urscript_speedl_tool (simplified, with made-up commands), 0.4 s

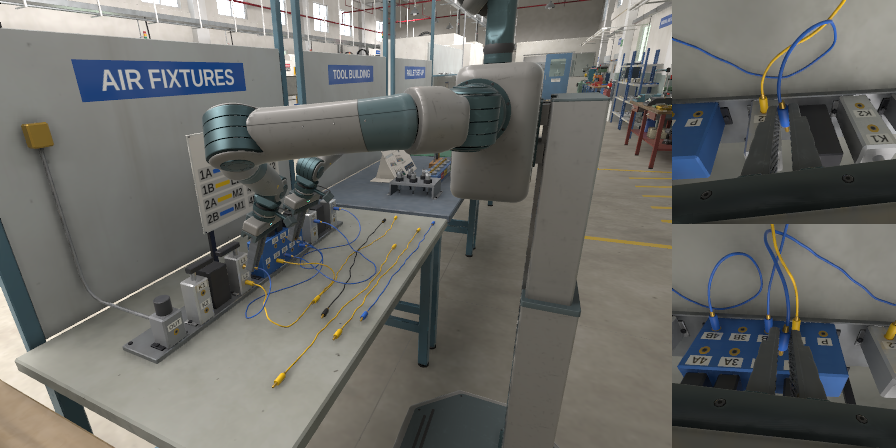R -167 485 1198, -30 93 19, -55 0 -83, 13. L -267 491 1006, -33 93 13, -36 0 -93, 13. Base. Camera 1448, -2 35 94, 100 5 0

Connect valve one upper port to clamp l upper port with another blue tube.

right: speedl(in_tool([-0.021, 0.030, 0.070, -0.04, -0.01, -0.16]), a=5)
right: rq_move(255)
left: speedl(in_tool([-0.022, -0.051, 0.059, 0.06, 0.00, 0.16]), a=5)
left: rq_move(255)
set_base([0.000, 0.000, 0.000])
